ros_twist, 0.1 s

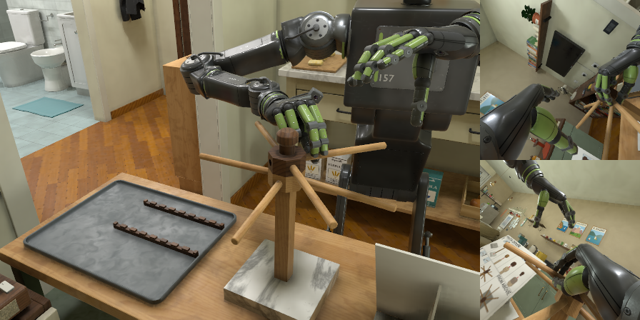R 480 -158 1110, 67 47 -57, 50 28 82, 8, tips 15 36 124, 24 58 126, 6 59 125, -10 43 57, -22 42 52. L 515 -57 1224, 55 -34 -76, -30 77 -56, 96, tips 15 12 123, 21 -106 124, 4 -106 125, -13 -107 122, -28 -104 102. Base. Camera 1123 -86 1430, -84 -27 -46, -30 96 -3

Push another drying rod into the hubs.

right_twist: {linear: {x: 0.001, y: -0.009, z: 0.001}, angular: {x: 0.04, y: 0.10, z: 0.01}}
right_gripper: {position: 0.000}
right_thumb: {thumb_x: 0.000, thumb_y: 0.000, thumb_z: 0.000}
right_index: {index_x: 0.000, index_y: 0.000, index_z: 0.000}
right_middle: {middle_x: 0.000, middle_y: 0.000, middle_z: 0.000}
right_ring: {ring_x: 0.000, ring_y: 0.000, ring_z: 0.000}
right_little: {little_x: 0.000, little_y: 0.000, little_z: 0.000}
left_twist: {linear: {x: 0.000, y: 0.000, z: 0.000}, angular: {x: 0.00, y: 0.00, z: 0.00}}
left_gripper: {position: 0.096}
left_thumb: {thumb_x: 0.000, thumb_y: 0.000, thumb_z: 0.000}
left_index: {index_x: 0.000, index_y: 0.000, index_z: 0.000}
left_middle: {middle_x: 0.000, middle_y: 0.000, middle_z: 0.000}
left_ring: {ring_x: 0.000, ring_y: 0.000, ring_z: 0.000}
left_little: {little_x: 0.000, little_y: 0.000, little_z: 0.000}
cmd_vel: {linear: {x: 0.000, y: 0.000}, angular: {z: 0.00}}
